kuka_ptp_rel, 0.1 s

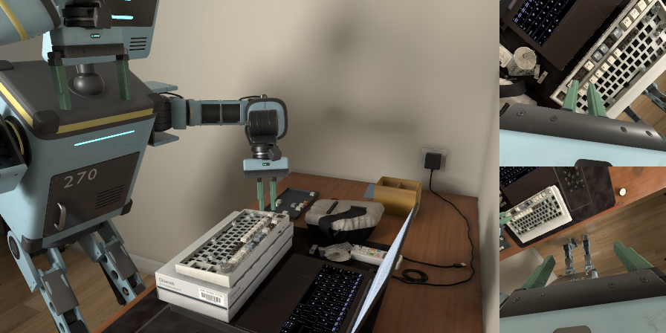R joints 157 32 -78 95 -53 115 -105, 400 -149 1216, 1 0 -100, 0 -100 0, 110. L joints 116 52 -82 111 -94 81 8, 522 209 904, 17 -19 -97, -78 -63 -2, 18. Torso joints 360. Base. Camera 1073 -561 1319, -59 75 -31, 79 61 -2

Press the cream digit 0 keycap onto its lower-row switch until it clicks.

R: PTP_REL {A1 0.26, A2 -0.13, A3 0.09, A4 -0.33, A5 0.08, A6 0.23, A7 -0.06}
L: PTP_REL {A1 0.17, A2 4.05, A3 -0.34, A4 1.53, A5 -0.23, A6 -0.02, A7 1.94}
SET_torso({t1 -2.0})
